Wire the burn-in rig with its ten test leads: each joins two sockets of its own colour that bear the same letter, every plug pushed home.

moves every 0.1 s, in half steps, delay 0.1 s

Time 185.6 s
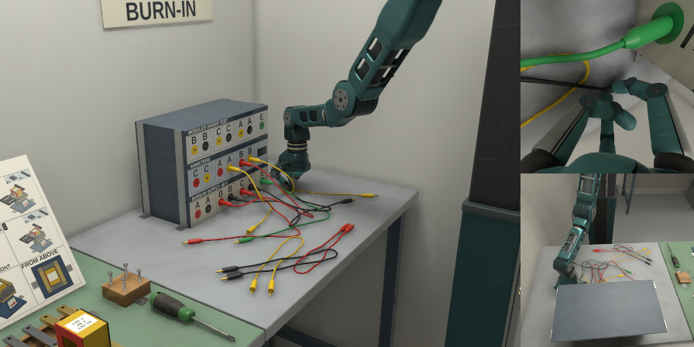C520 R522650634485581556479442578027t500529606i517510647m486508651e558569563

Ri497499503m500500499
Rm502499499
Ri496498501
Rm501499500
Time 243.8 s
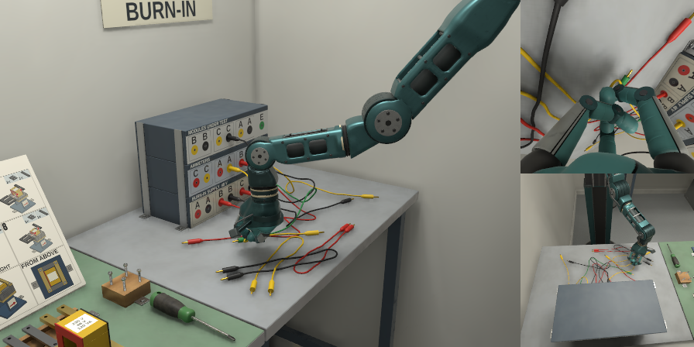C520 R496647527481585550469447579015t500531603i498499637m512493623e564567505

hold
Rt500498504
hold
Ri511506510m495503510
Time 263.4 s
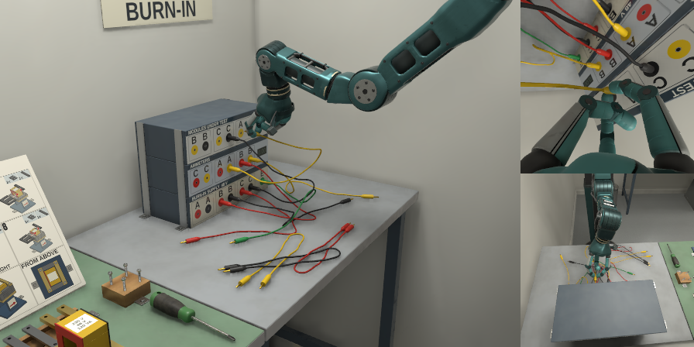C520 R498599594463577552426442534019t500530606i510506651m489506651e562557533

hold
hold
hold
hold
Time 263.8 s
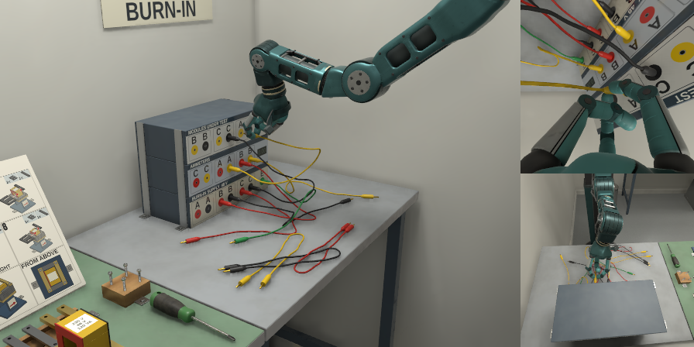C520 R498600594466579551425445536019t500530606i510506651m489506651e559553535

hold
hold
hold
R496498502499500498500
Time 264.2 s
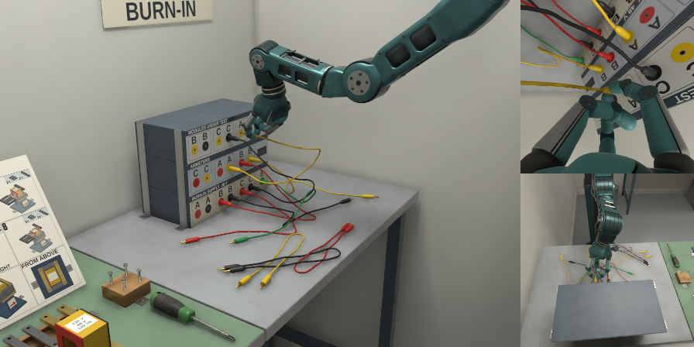C520 R498600594466579551425445536019t500529606i510506651m489506651e559553535

R491498504498500496500
R491498504
R495500503
R496500502
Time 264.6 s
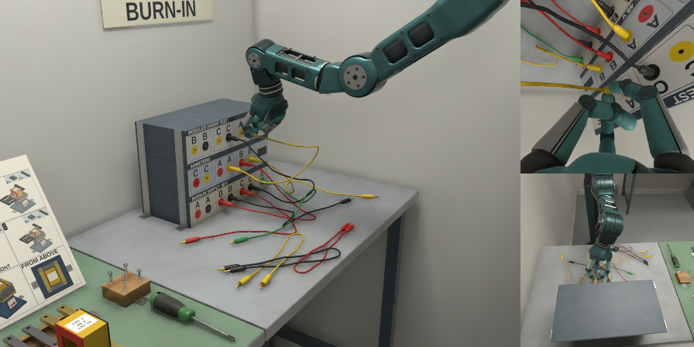C520 R496600595467580550424446536019t500530606i510506651m489506651e557550536

R499500503
R499500503
R498500501
R496500502
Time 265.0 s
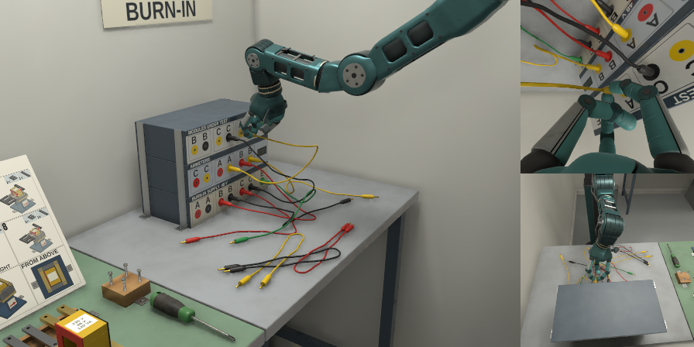C520 R496600595467580550424446536019t500529606i510506651m489506651e557549537

R496500502
hold
hold
hold
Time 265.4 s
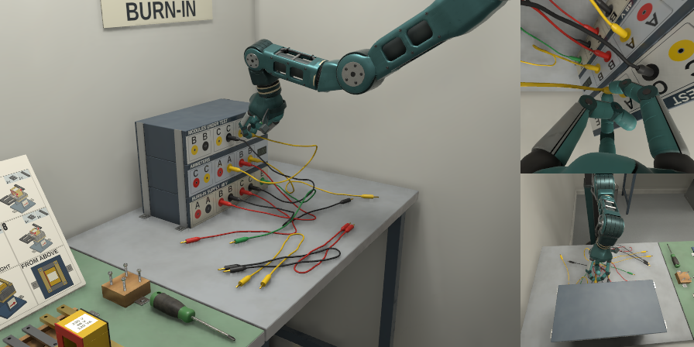C520 R496600595467580550424446536019t500530606i510506651m490506651e556549537

R496500504
R490500507
R490500507
R492500506
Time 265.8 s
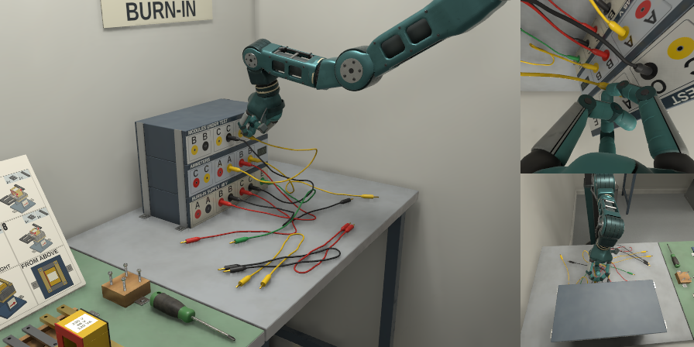C520 R494600596467580550424446536012t500530606i506504648m495503647e555547538

R493500504
hold
hold
R500500500
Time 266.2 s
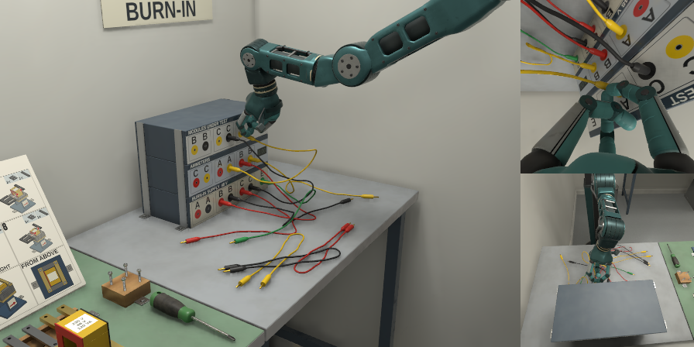C520 R493600597467580550424446536012t500529606i506504648m495503647e554545538

hold
hold
Ri509505505m492505505
Ri511506505m488507506
Rm489507505
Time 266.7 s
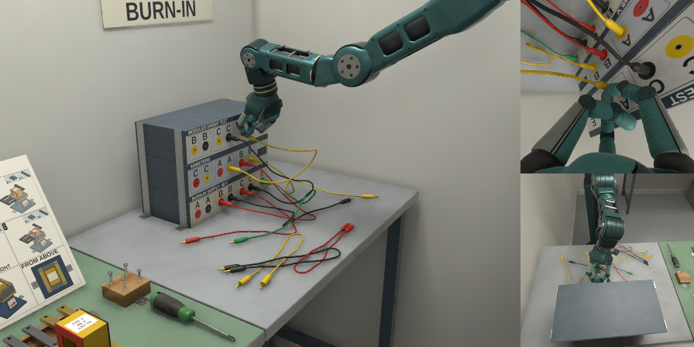C520 R493600597467580550424446536013t500530606i507504649m494503648e554545538

Rm492505502
Rm497502500
hold
hold
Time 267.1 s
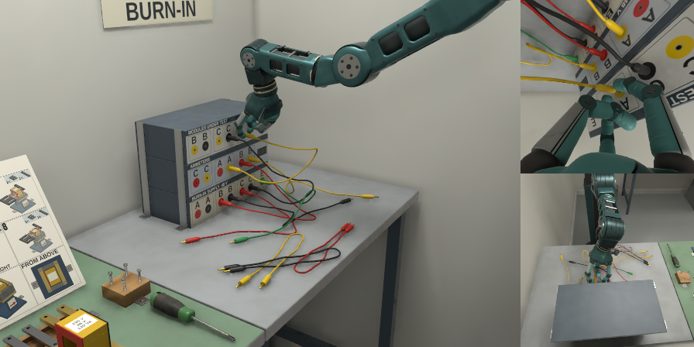C520 R493600597467580550424446536029t500529606i516509653m483510652e554545538

hold
hold
R503502501503498505500
R506504499506494508500
R510506497507494510500
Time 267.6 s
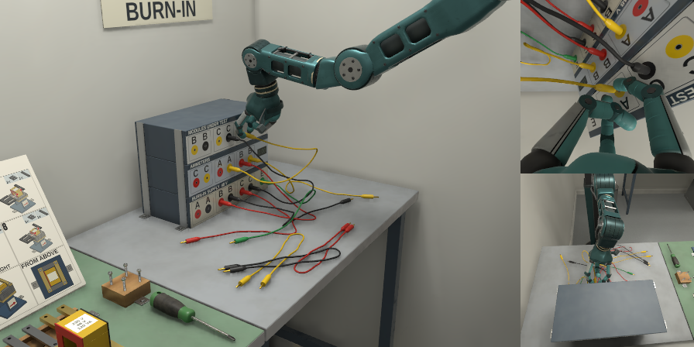C520 R493600597465579551425444534029t500530606i517510653m483510652e555547538

R510506497507494510500
R510506497505494511500
R508506498506494513500
R508506498508494512500
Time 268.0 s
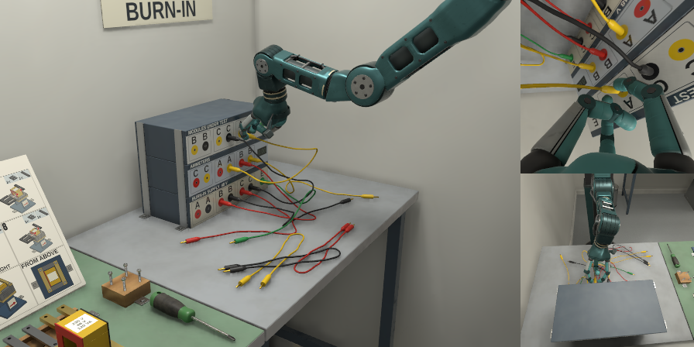C520 R495601596456573553428437528029t500530606i517510653m483510652e561555535

R508506498507494510500
hold
hold
hold
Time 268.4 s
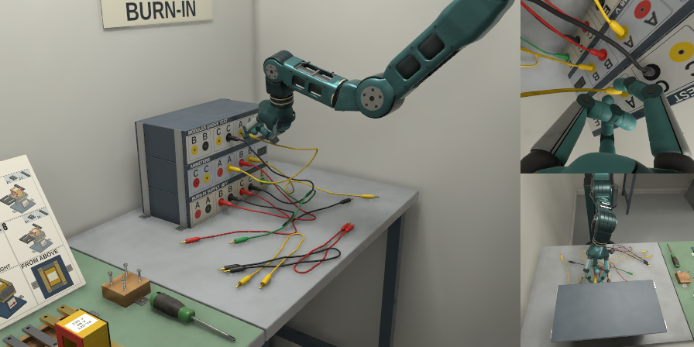C520 R496602596451568554431432523029t500530606i517510653m483510652e566561532

R500500500
hold
hold
Ri481489491m517490493
Ri478487486m522487486
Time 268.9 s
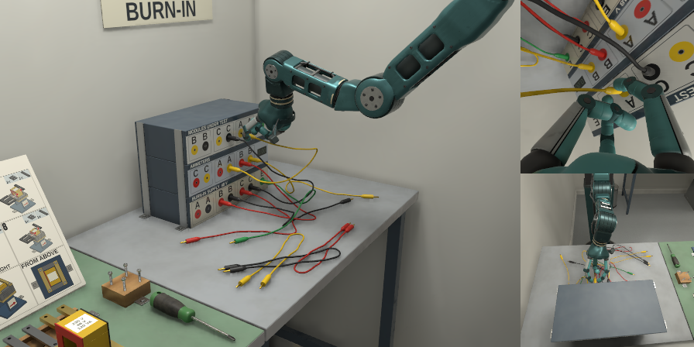C520 R496602596451568554431432523029t500530606i517510653m483510652e566561532

Ri479488485m521488485
Ri480489483m520488483
Ri481489483m520489483
Ri482490484
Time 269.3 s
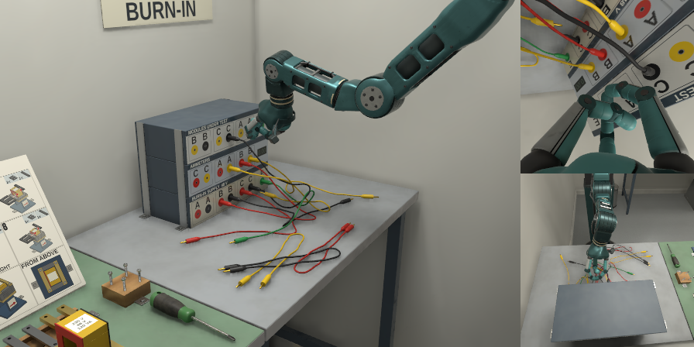C520 R496602596451568554431432523011t500530606i504502646m494504647e566561532

Ri482490484
Ri482490484m520489483
hold
hold
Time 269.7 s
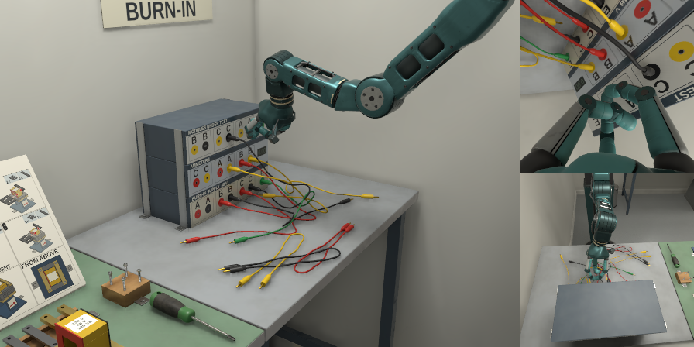C520 R496602596451568554431432523011t500530606i504502646m494503646e566561532

R523480493504492516500i482490484
R547460483506484530500
R570468478502478535500
R584490485492472533500
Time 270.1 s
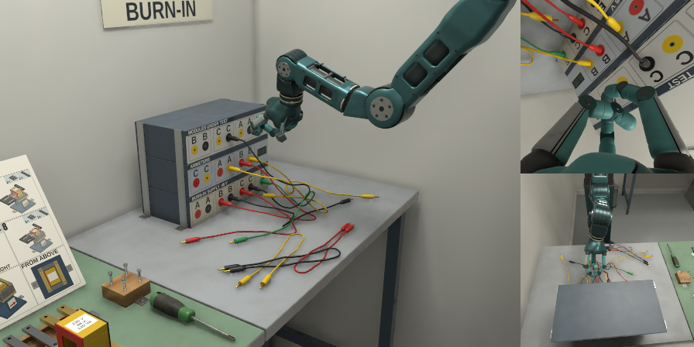C520 R501598595440561552438424518011t500529606i504502646m494503646e575568529

R589504491486468530500i482490484
R590508497483466524500
R589512498488466515500i482490483
R587514495492466506500
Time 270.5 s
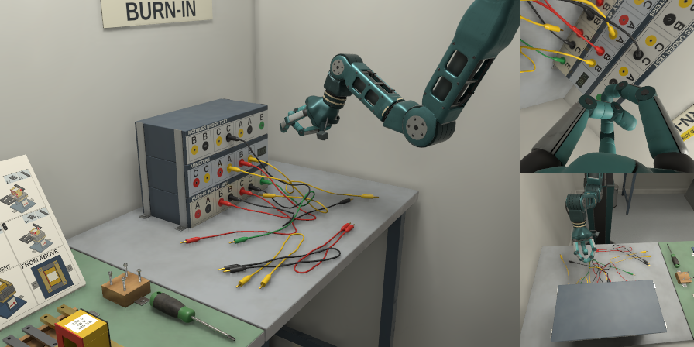C520 R517596591421550534451414513011t500530606i504502645m494503646e594577527

R582522490495470498500
R580534489498474492500i482489483m519489483
R573546490500478487500
R569556490498480483500
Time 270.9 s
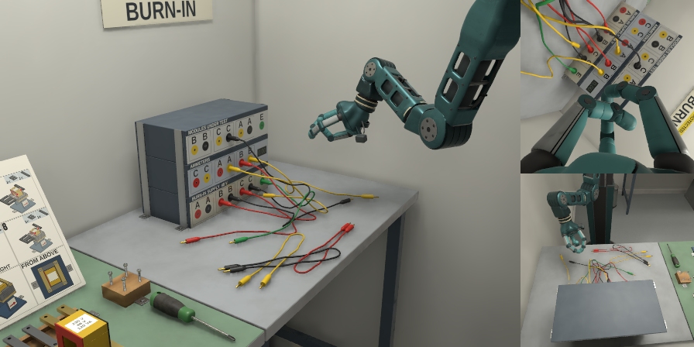C520 R538601589414550510451413506011t500530606i504502645m494503646e603578527

R564560490499480480500i482489483m519489483
R561560492500482478500
R542542495500490482500
R516518496500496491500i482489483m519489483
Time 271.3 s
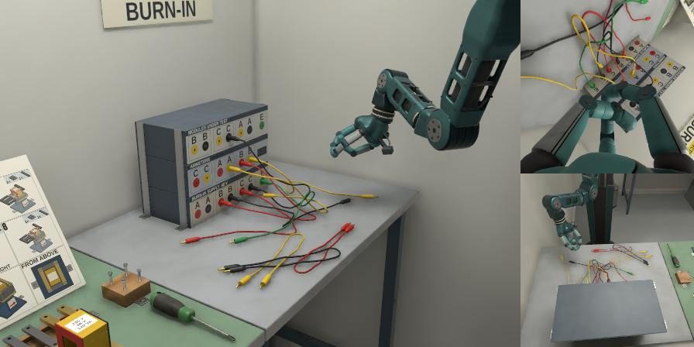C520 R553614587421561497439421498011t500530606i504502644m494503645e606579527

hold
hold
R498498501i482489483m519489483
hold
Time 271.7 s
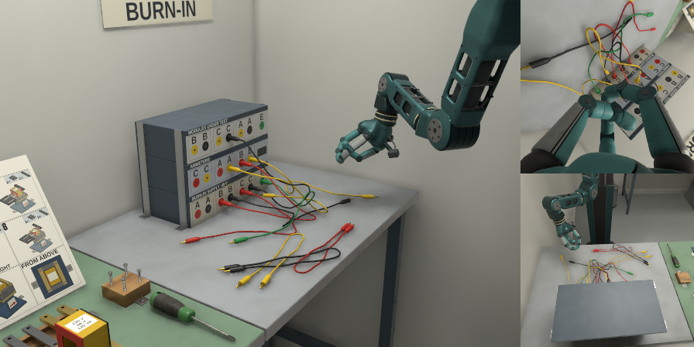C520 R555617586423564495436423497011t500530606i504502644m494504645e606579526

hold
R498498501i482489483m519489483
hold
hold
Ri487492491m514492491
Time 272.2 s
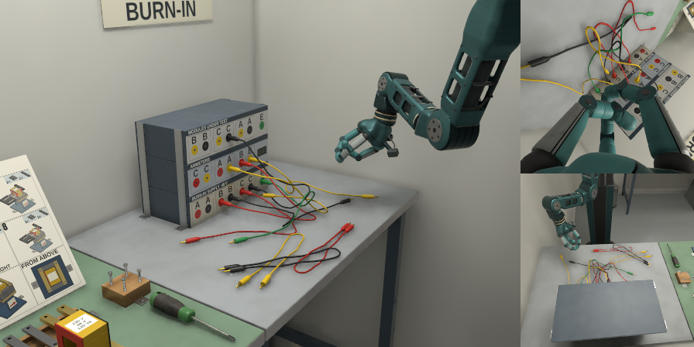C520 R554616586423564495436423497011t500530606i504502644m494504645e606579527

Ri513508509m489506508
hold
hold
hold
hold
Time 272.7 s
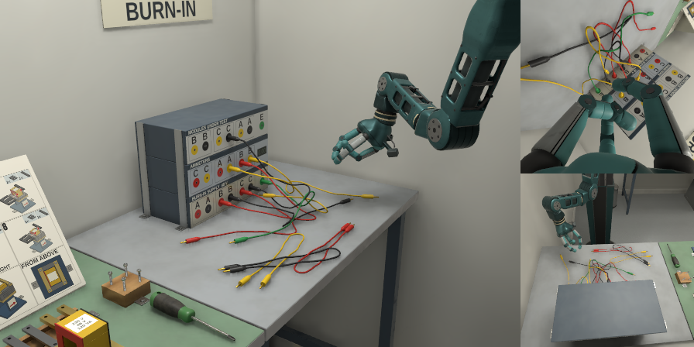C520 R554616586423564495436423497028t500530606i516509652m484509652e606579527

hold
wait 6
R502500499
hold
hold
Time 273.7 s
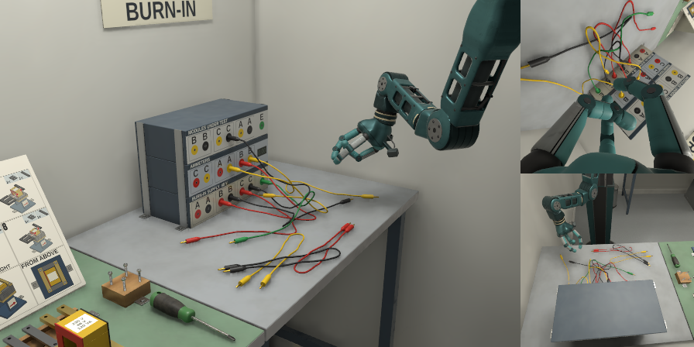C520 R555616586423564495436423497029t500529606i517510653m483510653e606579527

hold
R489514487500510491500
R479526477500520482500
R475532472501524479500
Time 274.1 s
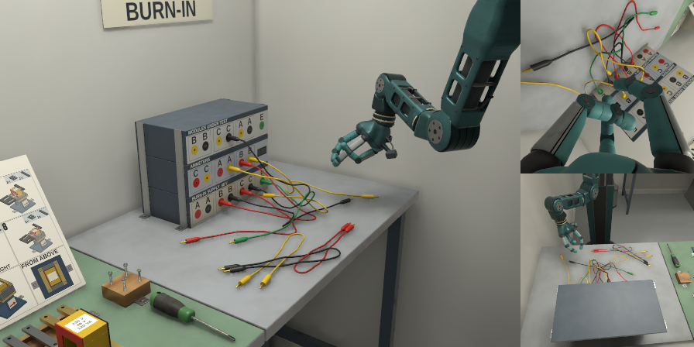C520 R553619585426568499432426500029t500530606i517510653m483510653e606579525

R478536473500522482500
R479540477499518485500
R481540480497516486500
R481540480498516487500
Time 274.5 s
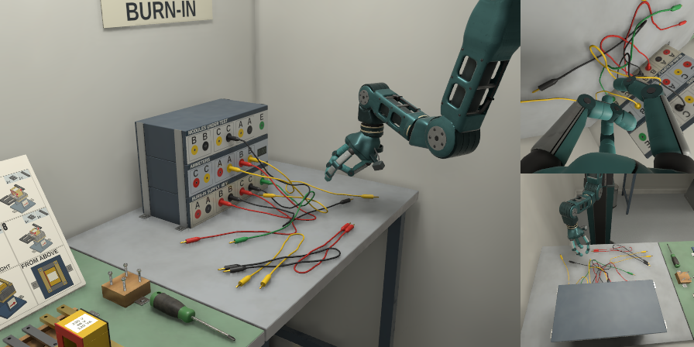C520 R549627580437577510424436511029t500530606i517510653m483510653e604581519

R481542480497514490500
R485544483498510492500
R487546488499508494500
R495548494
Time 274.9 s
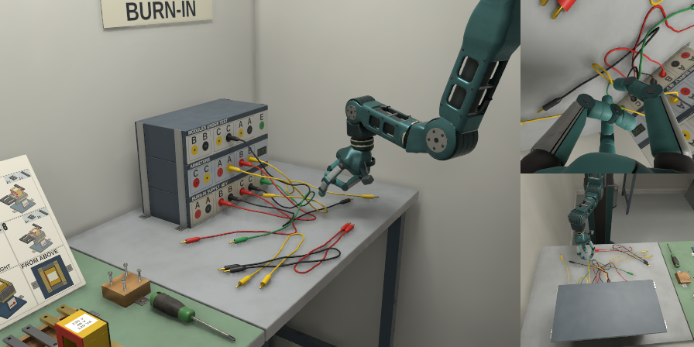C520 R545637576444581514421442520029t500530606i517510653m483510653e602581517

R499544498
R500528500
hold
hold
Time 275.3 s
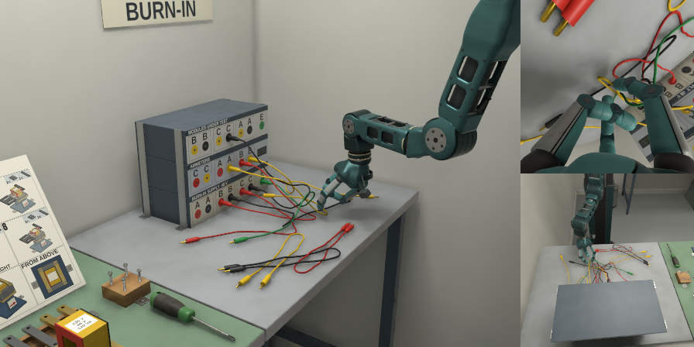C520 R545644576444582515421442521029t500530606i517510653m483510653e601581517

hold
Ri492495500m509495500
Ri486492496m514492496
hold
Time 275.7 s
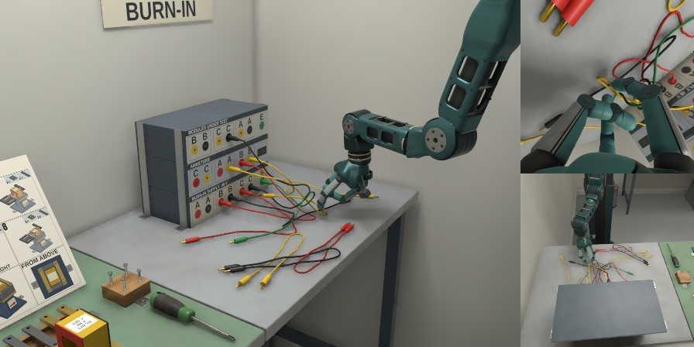C520 R545644575444582515421442521023t500529606i513508653m487507653e601581517

hold
hold
hold
hold
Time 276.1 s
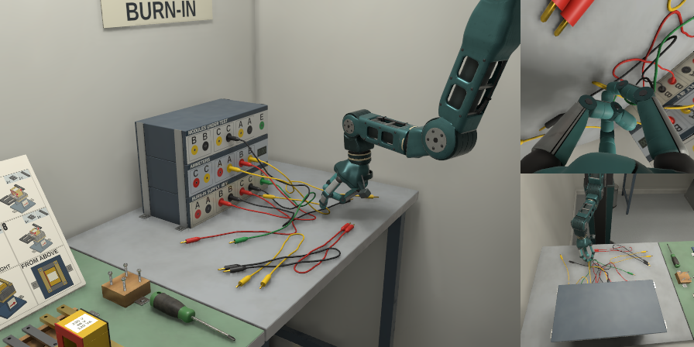C520 R545644576444582515421442521014t500529606i507504651m493504651e601581517

hold
hold
hold
Ri510506501m490506501
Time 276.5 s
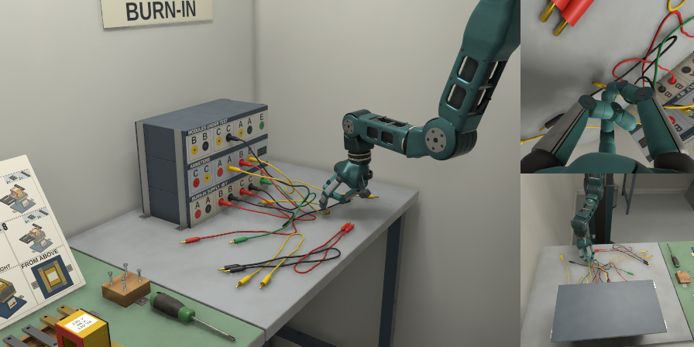C520 R545644576444582515421442521014t500530606i507504651m493504651e601581517

hold
hold
Rm496502501
hold
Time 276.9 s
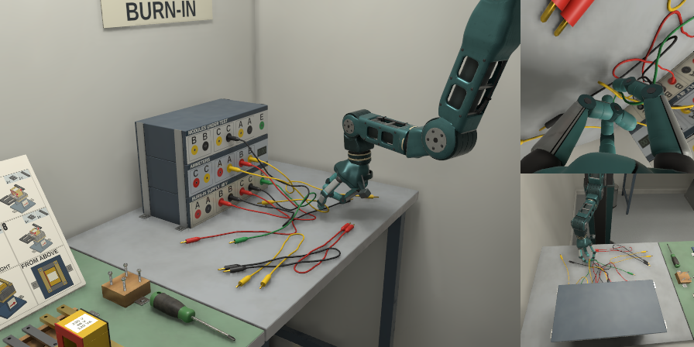C520 R545644576444582515421442521028t500530606i516509652m484509652e601581517

hold
hold
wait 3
R499508503
R497514504
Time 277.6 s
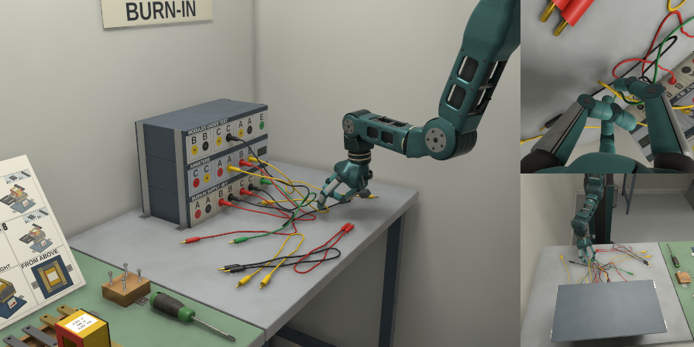C520 R545644576444582515421442521029t500529606i517510652m483510652e601581517

R496516502
R496516502
hold
hold
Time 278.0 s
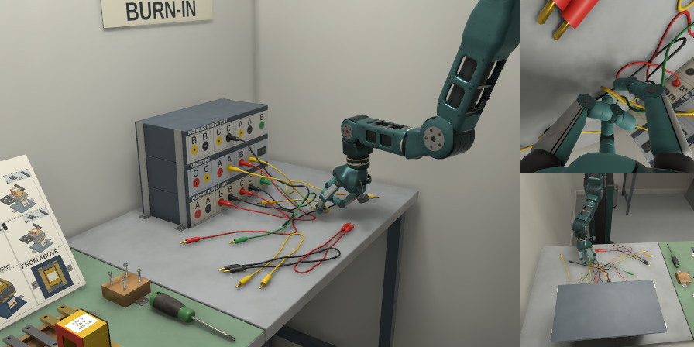C520 R544648576444582515421442521029t500530606i517510652m483510652e600580518

R500500500
hold
Ri491495500m509495500
Ri485492496m515492496
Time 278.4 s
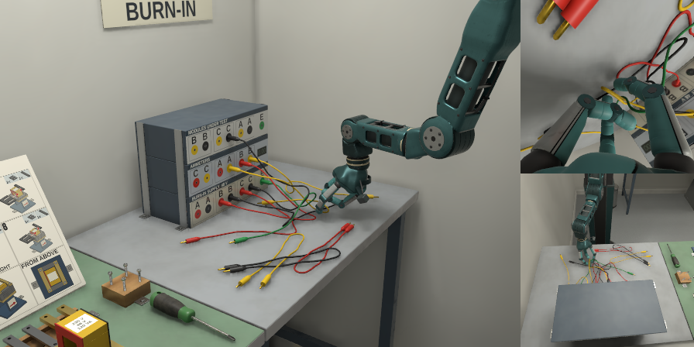C520 R544648576444582515421442521029t500530606i517510652m483510652e600580519

hold
hold
hold
hold
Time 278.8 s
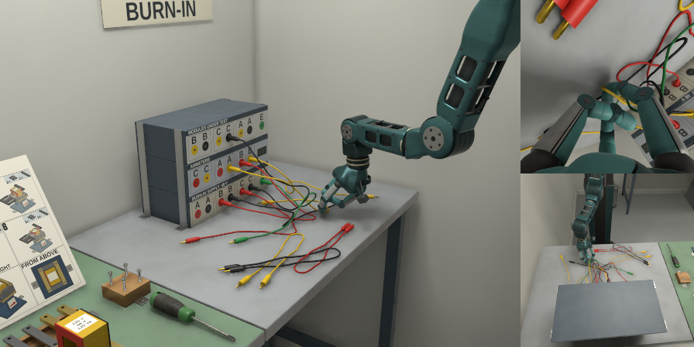C520 R544648576444582515421442521013t500530606i506504650m493504651e600580519

hold
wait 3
R505476497500506504500
R509452496502514508500
R512444492505520511500
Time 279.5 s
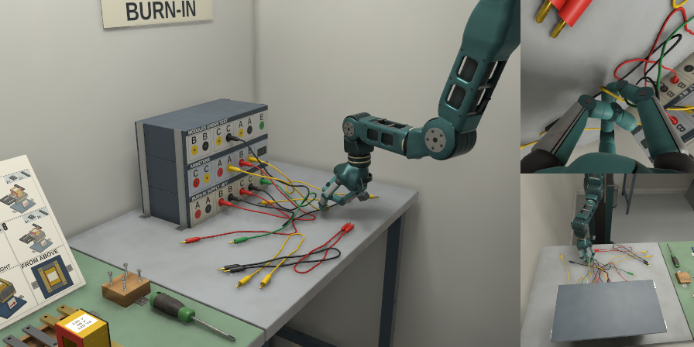C520 R544644576443581517423441523013t500530606i506504650m493504651e601581518

R511446490506526513500
R511448490505536515500
R509452491508544516500
R507454492511546517500
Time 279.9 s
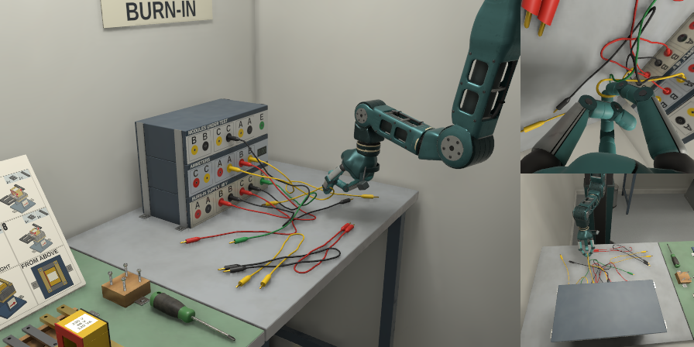C520 R547632575442574534436432537012t500529606i506503650m494503650e607583509

R507454492513546516500
R508454494514546515500
R509454496513546513500
R510454497514548511500
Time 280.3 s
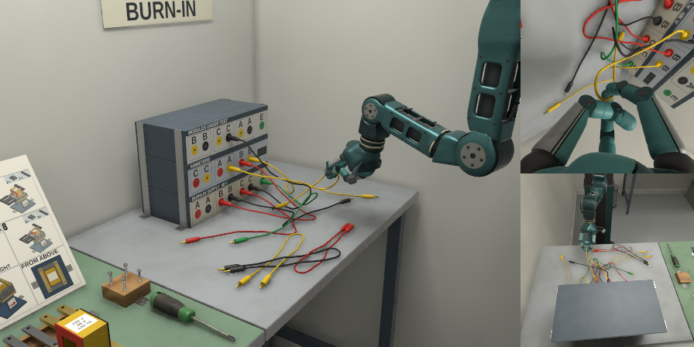C520 R549622574451563560460422548012t500530606i506503650m494503650e613584500

R512454501513548509500
R513454503515548508500
R513456503517548507500
R515454504521546505500
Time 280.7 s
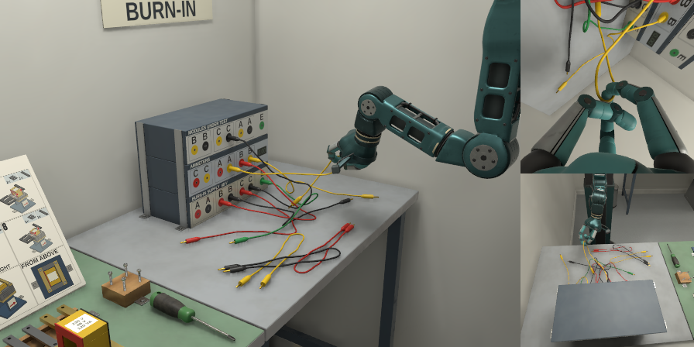C520 R552611574473552581483415549013t500530606i506503650m494504651e616584498

R519454506524544504500
R524456508526540503500
R530458510528536502500
R535460512529534499500
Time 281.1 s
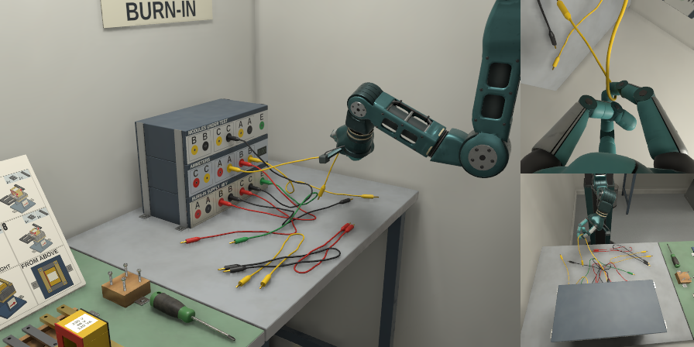C520 R558601576500535593500407535013t500530606i506504650m494504651e614584500

R533466512526530498500
R521480507515516499500
R510492502506506499500
hold
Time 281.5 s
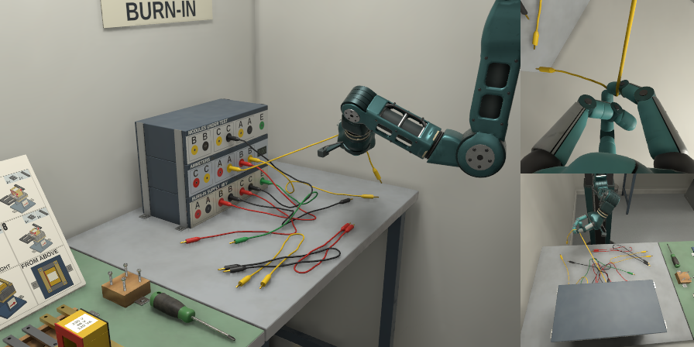C520 R563595578516521596504402521013t500530606i507504651m494503650e612584500

hold
hold
hold
hold
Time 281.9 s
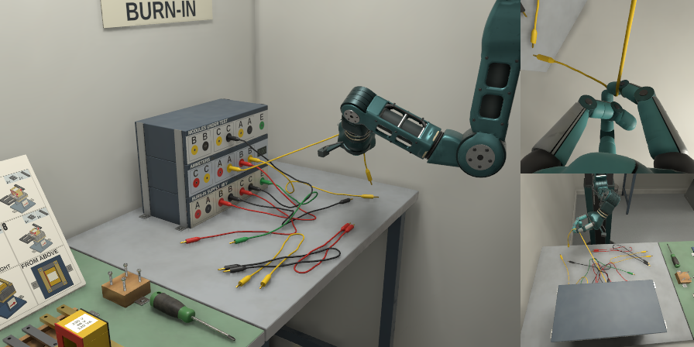C520 R563594578517520596504402520013t500529606i507504651m494503650e612584500

hold
hold
hold
hold
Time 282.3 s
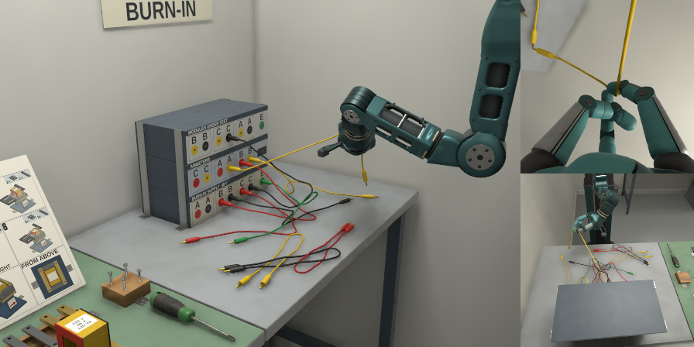C520 R563594578517520596504402520013t500530606i507504651m494503650e612584500

hold
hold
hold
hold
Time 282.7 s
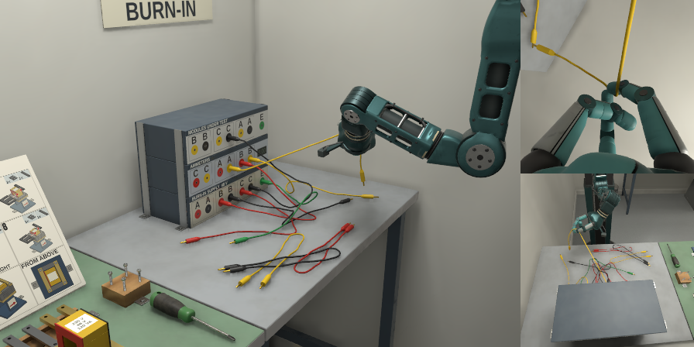C520 R563594578517520596504402520013t500530606i507504651m494503650e612584500

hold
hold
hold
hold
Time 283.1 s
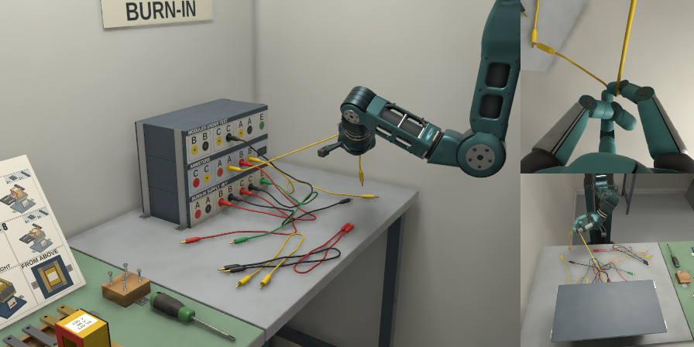C520 R563594578517520596504402520013t500530606i507504651m494503650e612584500

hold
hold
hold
R504522498496502500500
R505542497492506502500
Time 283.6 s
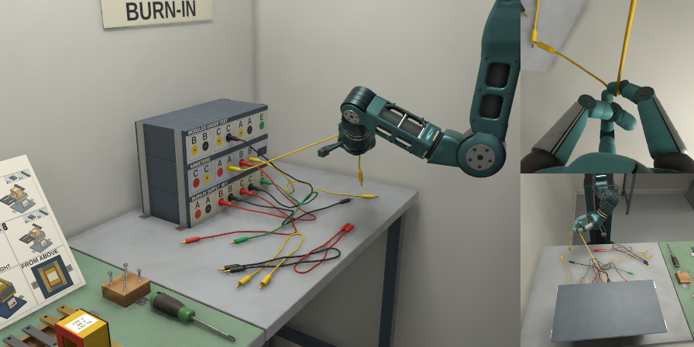C520 R563594578517520596504402520013t500530606i507504651m494503650e612584500

R503550496490508503500
R501550497488508504500
R498550496486508503500
R496548493484506504500
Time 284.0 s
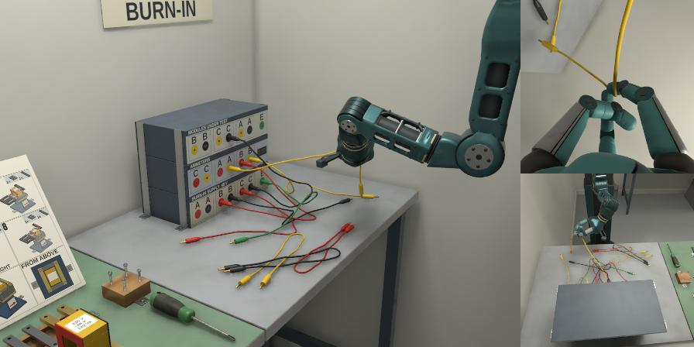C520 R564604577522527594507404526013t500529606i507504651m494503650e611584501

R493544486484506504500
R488538481482506504500
R483534475483506506500
R481534471483506506500
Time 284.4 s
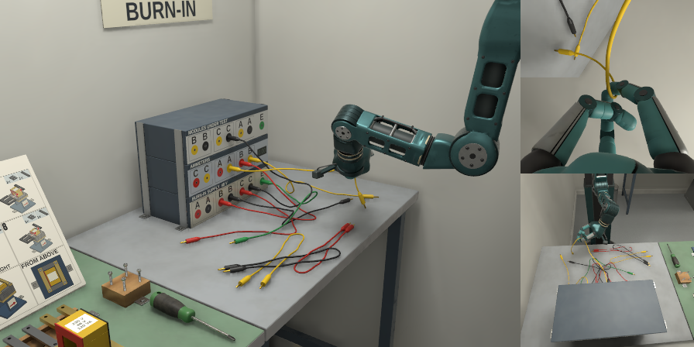C520 R563614575526538589511408537013t500530606i507504651m494503650e609583502

R480534470480506505500
R479532472480504505500
R480532474483504506500
R479532472483506506500
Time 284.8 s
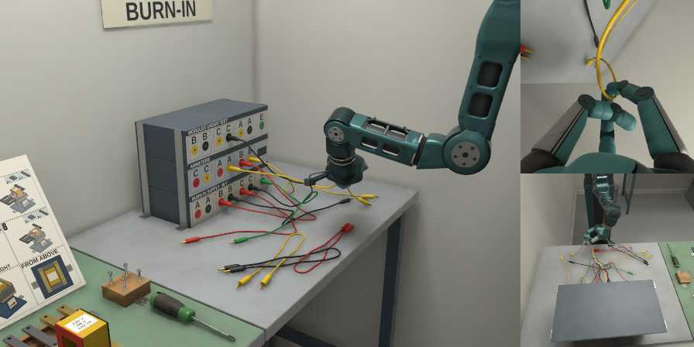C520 R558622568528551581516414548013t500530606i507504651m494503650e605583503

R479532472483506506500
R479532472483506506500
R479532472483506506500
R479532472484504508500
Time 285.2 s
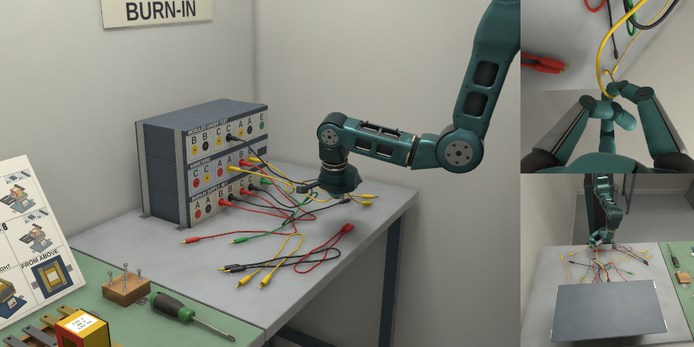C520 R554630562529562573522421558013t500530606i507504651m494503650e602583504

R479532472484504508500
R479532472485504505500
R479532472486502507500
R479534472486502507500
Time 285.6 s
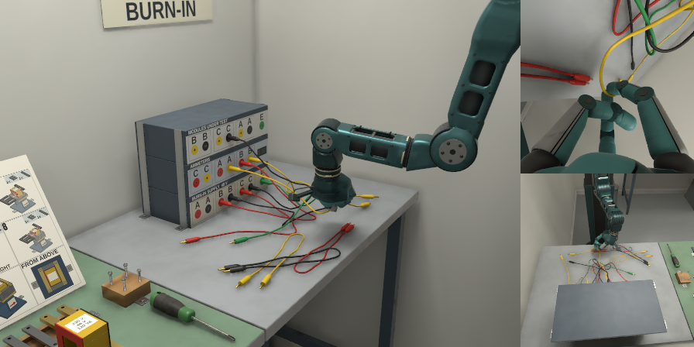C520 R549637555528571564528430565013t500530606i507504651m494503650e599582505

R478534473487502506500
R478530475489502505500
R487518484493502504500
hold
